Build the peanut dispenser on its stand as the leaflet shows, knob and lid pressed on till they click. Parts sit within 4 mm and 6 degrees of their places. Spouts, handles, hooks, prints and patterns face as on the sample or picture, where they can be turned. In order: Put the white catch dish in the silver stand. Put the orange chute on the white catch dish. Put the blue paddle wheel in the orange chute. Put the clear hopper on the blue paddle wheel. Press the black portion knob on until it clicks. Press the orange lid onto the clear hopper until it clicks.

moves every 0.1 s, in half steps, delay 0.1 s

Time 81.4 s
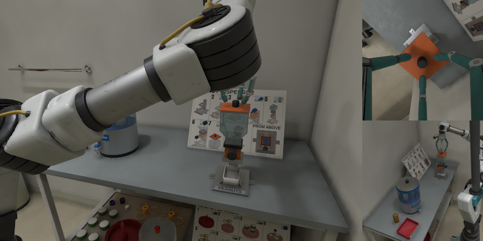C519 R541535420501600500600499496057t500465699i530517699m470517699e511494338

R496434499
R498462498
hold
hold
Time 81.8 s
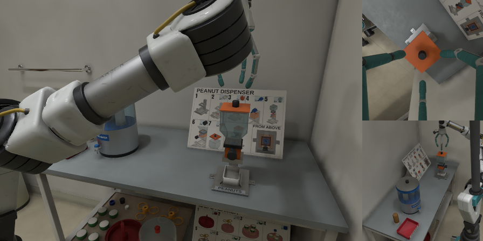C519 R541523420502600500600498496077t500455699i539523699m461523699e508490342

hold
hold
R496496499
hold
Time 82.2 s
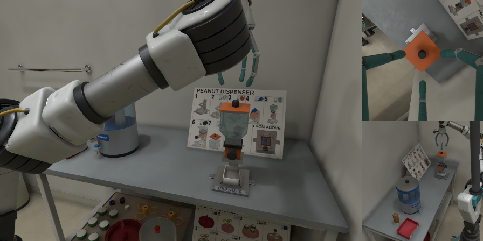C519 R541523420502600500600498496077t500455699i539523699m461523699e508489342

hold
hold
hold
hold
